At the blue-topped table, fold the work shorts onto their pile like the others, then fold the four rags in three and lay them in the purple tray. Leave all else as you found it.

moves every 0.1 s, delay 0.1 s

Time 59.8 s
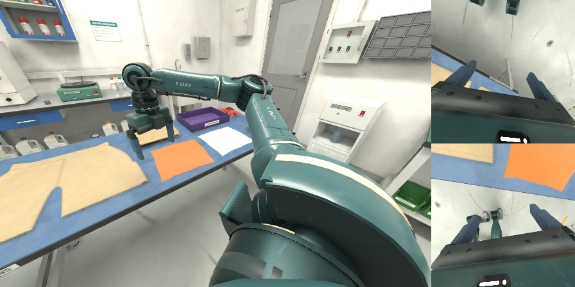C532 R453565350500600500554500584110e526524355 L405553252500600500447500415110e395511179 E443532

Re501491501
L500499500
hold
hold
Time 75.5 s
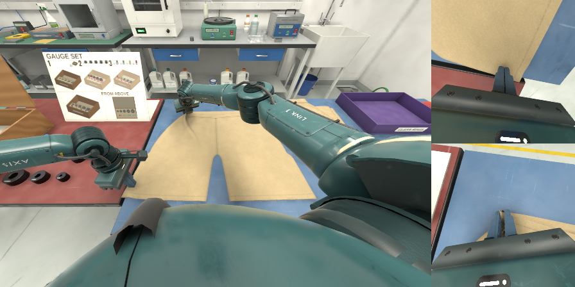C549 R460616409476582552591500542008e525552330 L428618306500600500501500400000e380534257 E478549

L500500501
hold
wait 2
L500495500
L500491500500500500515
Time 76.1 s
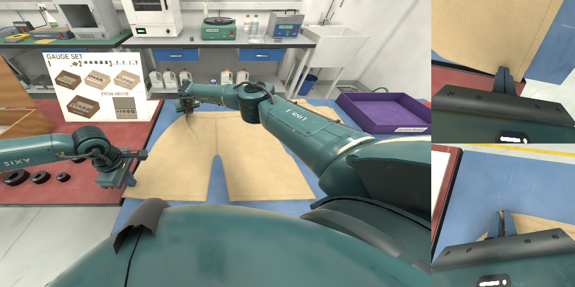C549 R461616409476582551591500542008e526552330 L428618307500600500501500400000e380533257 E478549

L500493500
L500498500500500500529
L500500499
L500501499500500500526
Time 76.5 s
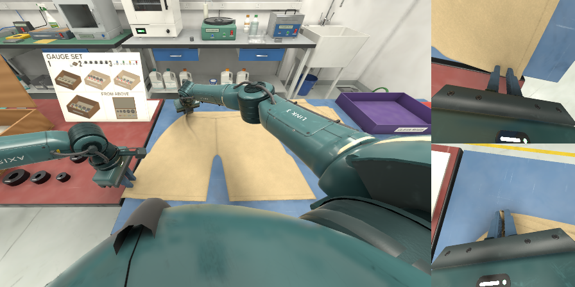C549 R461616409476582551591500542008e526552330 L428616306500600500501500400019e380532257 E478549

L500501499
L500500499500500500522
L500500499
L500501499
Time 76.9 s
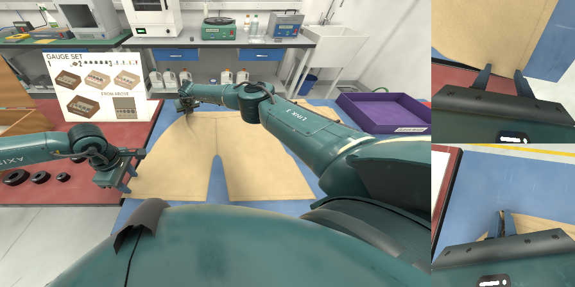C549 R461616409476582551591500542008e526552330 L428616306500600500501500400054e379532256 E478549

L501505500
L501508500
L500508500
L500506500
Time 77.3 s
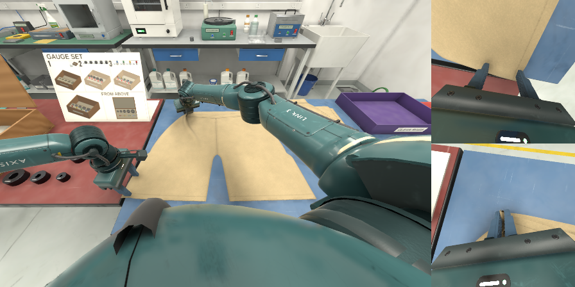C549 R461616409476582551591500542008e526552330 L428617306500600500501500400059e380533256 E478549

L500504501
hold
hold
L500502500500500500495
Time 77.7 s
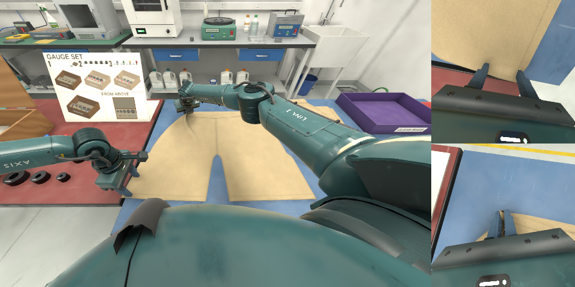C549 R461616409476582552591500542008e526552330 L428619306500600500501500400059e380534257 E478549

hold
L500502501
hold
hold
L500502500500500500495
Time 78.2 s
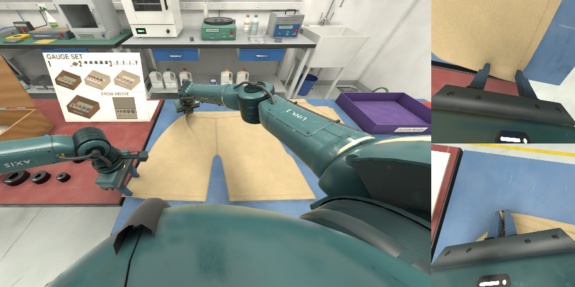C549 R461616409476582552591500542008e526552330 L428618306500600500501500400055e380534257 E478549

L500502501
hold
hold
L500502500500500499495
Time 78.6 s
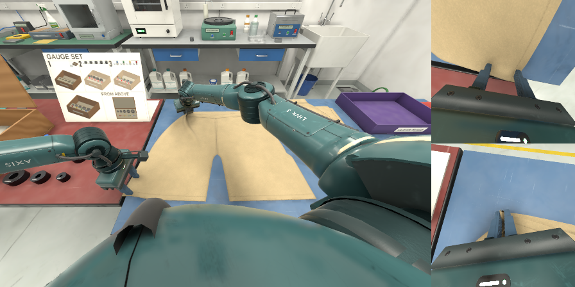C549 R461616409476582552591500542008e526552330 L428618306500600500501500400050e380534257 E478549

L500502501
hold
hold
L500502501501500500495
